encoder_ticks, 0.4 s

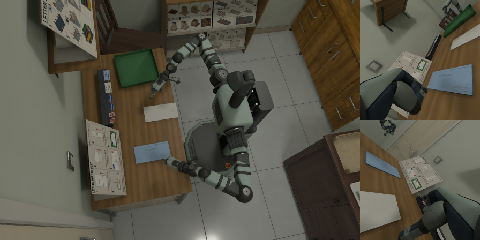R joints 105 83 84 128 39 3 -80, 475 -225 958, 30 21 -93, 74 56 36, 57, tips 13 -9 103, 12 85 105, 5 36 63, -8 33 56. L joints 149 79 36 129 32 1 -77, 468 227 960, 27 -20 -94, -75 56 -34, 0, tips 18 -37 68, 15 -39 104, 5 -37 63, -8 -34 55. Torso joints 651. Base. Camera 588 599 2589, -13 -35 -93, -98 19 7
3247,2988,3007,3501,2491,2081,1135,57,13,-9,103,12,85,105,5,36,63,-8,33,56,3748,2947,2463,3510,2414,2055,1174,0,18,-37,68,15,-39,104,5,-37,63,-8,-34,55,651,0,0,2048

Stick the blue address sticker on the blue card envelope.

3183,2975,2950,3459,2330,2291,1097,33,13,10,104,13,70,105,5,36,63,-8,33,56,3748,2947,2463,3510,2413,2055,1174,0,18,-37,68,14,-41,105,5,-37,63,-8,-34,55,651,0,0,2048
